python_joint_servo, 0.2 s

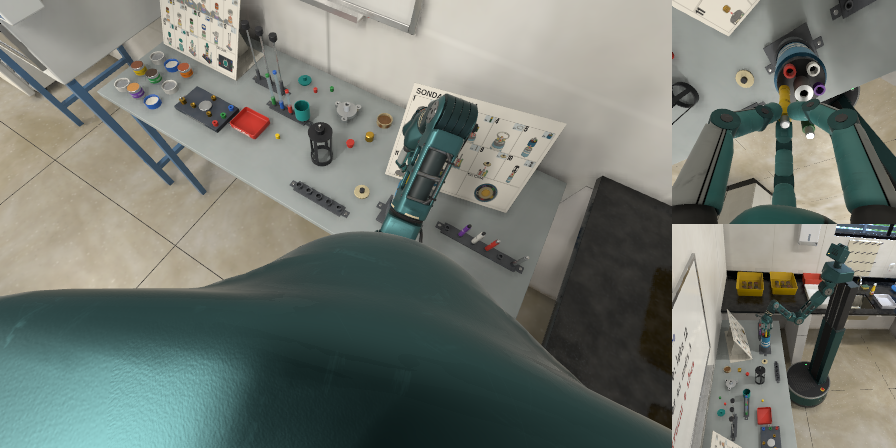R joints 12 27 106 17 -96 162, 541 -64 1086, -1 1 -100, -97 -24 0, 7, tips 0 -11 151, 11 6 151, -10 6 151. Torso joints 817. Base. Head 15 67. Camera 87 15 1688, 38 10 -92, 25 -97 0
arm.servo_j([0.207, 0.473, 1.850, 0.291, -1.678, 2.821])
arm.gripper.move(0.007)
arm.move_thumb(0.000, -0.011, 0.151)
arm.move_index(0.011, 0.006, 0.151)
arm.move_middle(-0.010, 0.006, 0.151)
torso.move(0.817)
base.move(0.000, 0.000, 0.000)
head.move(0.254, 1.163)

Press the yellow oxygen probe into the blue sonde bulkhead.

arm.servo_j([0.207, 0.475, 1.853, 0.292, -1.682, 2.822])
arm.gripper.move(0.010)
arm.move_thumb(0.000, 0.005, 0.142)
arm.move_index(-0.010, -0.005, 0.137)
arm.move_middle(0.011, -0.006, 0.137)
